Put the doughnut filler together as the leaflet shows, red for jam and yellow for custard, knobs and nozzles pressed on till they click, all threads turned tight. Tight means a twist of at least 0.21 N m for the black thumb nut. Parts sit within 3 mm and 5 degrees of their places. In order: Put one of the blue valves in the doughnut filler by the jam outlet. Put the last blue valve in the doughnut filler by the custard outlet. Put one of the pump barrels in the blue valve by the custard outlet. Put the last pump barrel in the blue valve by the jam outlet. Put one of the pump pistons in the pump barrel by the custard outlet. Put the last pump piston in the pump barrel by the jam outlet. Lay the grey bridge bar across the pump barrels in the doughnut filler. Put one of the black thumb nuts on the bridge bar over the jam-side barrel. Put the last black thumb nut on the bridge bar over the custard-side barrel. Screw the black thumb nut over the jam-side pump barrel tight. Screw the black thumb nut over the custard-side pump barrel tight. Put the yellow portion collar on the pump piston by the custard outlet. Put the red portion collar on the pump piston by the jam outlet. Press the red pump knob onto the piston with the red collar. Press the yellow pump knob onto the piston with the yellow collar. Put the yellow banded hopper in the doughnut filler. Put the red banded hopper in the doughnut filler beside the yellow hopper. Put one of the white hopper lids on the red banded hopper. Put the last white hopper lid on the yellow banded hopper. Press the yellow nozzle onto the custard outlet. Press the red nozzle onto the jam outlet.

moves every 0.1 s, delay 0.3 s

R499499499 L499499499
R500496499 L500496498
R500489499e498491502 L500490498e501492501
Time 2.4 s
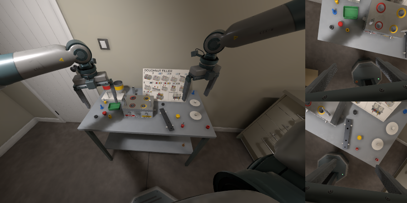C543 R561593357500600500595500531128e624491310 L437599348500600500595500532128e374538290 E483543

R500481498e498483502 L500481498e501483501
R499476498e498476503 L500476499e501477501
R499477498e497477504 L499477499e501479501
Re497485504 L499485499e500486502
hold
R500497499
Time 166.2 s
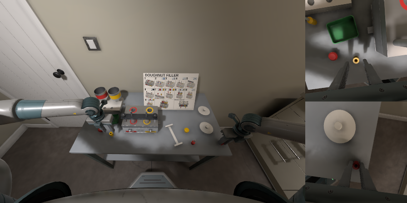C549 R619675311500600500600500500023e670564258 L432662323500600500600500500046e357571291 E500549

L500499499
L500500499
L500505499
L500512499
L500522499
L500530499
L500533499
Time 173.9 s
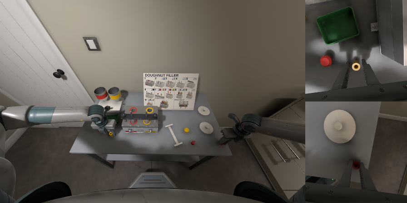C549 R619675311500600500600500500023e670564258 L432676323500600501600500500024e359578291 E500549

hold
L499494499
L499490499e499492502
L499485499
L500485499
L500488500
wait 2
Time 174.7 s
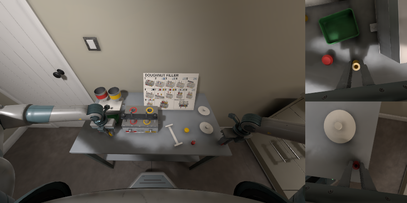C549 R619675311500600500600500500023e670564258 L432673323500600501600500500023e359577291 E500549

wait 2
L499504499
L499508499
L499511499
L500512499
L499510499
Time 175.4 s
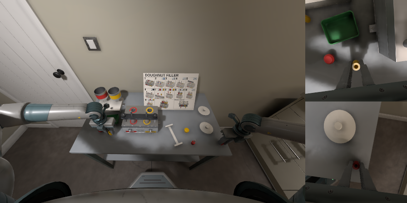C549 R619675311500600500600500500023e670564258 L432671323500600501600500500023e358575292 E500549

L499508499
L499505499
L500502499
hold
hold
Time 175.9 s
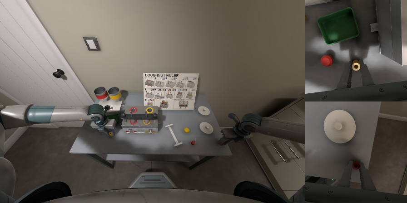C549 R619675311500600500600500500023e670564257 L432676323500600500600500500023e359577292 E500549

L500500499500500499511
hold
hold
L499499499
L499495499
L499489499
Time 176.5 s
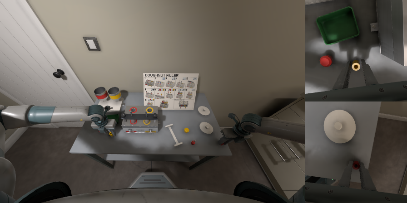C549 R619675311500600500600500500023e670564258 L432676323500600500600500500034e359578292 E500549

L500478499500500500510
L500466499
L500461499
L500464499
L499474499
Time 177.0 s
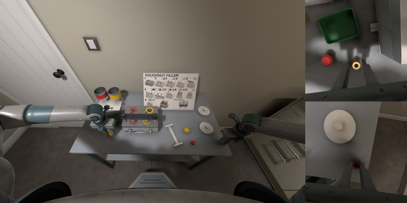C549 R619675311500600500600500500023e670564258 L432674323501600500600499500044e358576291 E500549

hold
L499494499500500500503
hold
hold
hold
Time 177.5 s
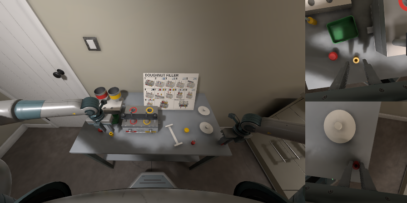C549 R619675311500600500600500500023e670564258 L432662323501600500600499500044e356571290 E500549

hold
L500505499
L500512499
L500522499
L500530499e508513506
L500532499500500501500
L500530499
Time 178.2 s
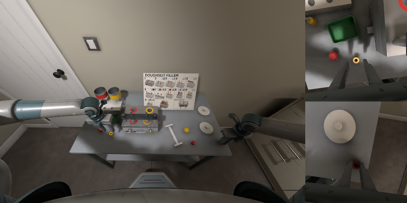C549 R619675311500600500600500500023e670564258 L432663323501600501600499500047e356571290 E500549

L499522499
L499515499
hold
hold
hold
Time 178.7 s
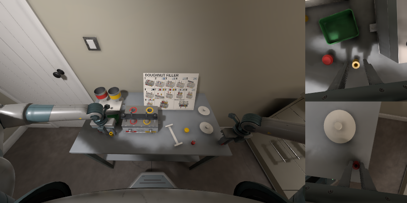C549 R619675311500600500600500500023e670564257 L432674323500600500600500500047e359576292 E500549

hold
L500499499500500499460
L500499499500500499460
L500499499500500500462
hold
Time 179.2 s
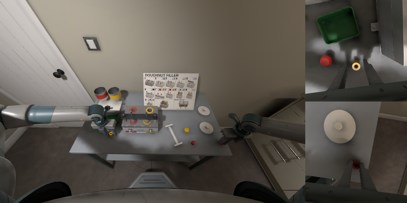C549 R619675311500600500600500500023e670564258 L432676323500600500600500500047e359577292 E500549

hold
hold
L500495499
L499490499
L499485499
L499484499
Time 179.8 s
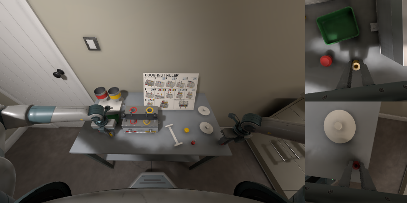C549 R619675311500600500600500500023e670564257 L432676323500600500600500500023e359577292 E500549

L499488498
hold
hold
hold
hold
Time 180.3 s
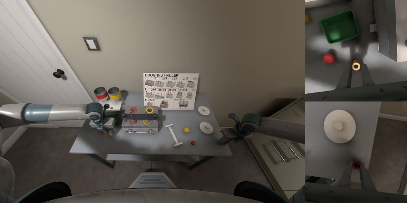C549 R619675311500600500600500500023e670564258 L432671323500600500600500500023e358575291 E500549

L500503500
L500508500
L500511500
L500512500
L499510499
L499508499
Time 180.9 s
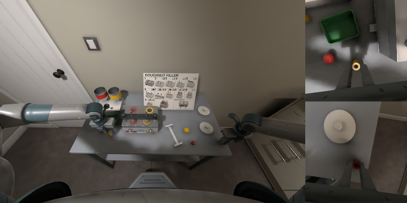C549 R619675311500600500600500500023e670564258 L432672323500600500600500500023e358576292 E500549

L499505499
hold
hold
hold
hold
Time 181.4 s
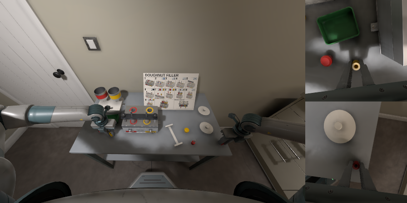C549 R619675311500600500600500500023e670564258 L432676323500600500600500500023e359578292 E500549

hold
L500500499500500499511
hold
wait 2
L499496499
L499490499
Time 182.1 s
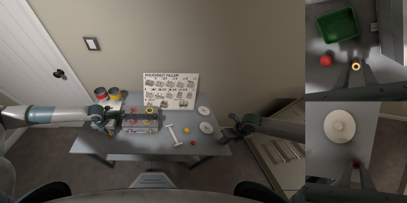C549 R619675311500600500600500500023e670564258 L432676323500600500600500500034e359578291 E500549

L499478499500500500510
L500465499
L500460499
L500464499
L499475499
hold
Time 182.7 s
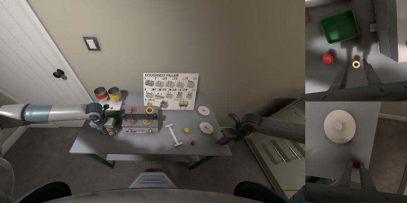C549 R619675311500600500600500500023e670564257 L432671323500600500600500500044e358575291 E500549

L499494499500499500503
hold
hold
L500499499500500500500
hold
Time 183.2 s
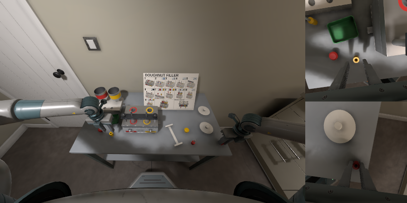C549 R619675311500600500600500500023e670564258 L432661323500600500600500500047e356571290 E500549

hold
L500505500
L500512500e504502505
L500523499e506509505
L500531499
L500533499
L499530499
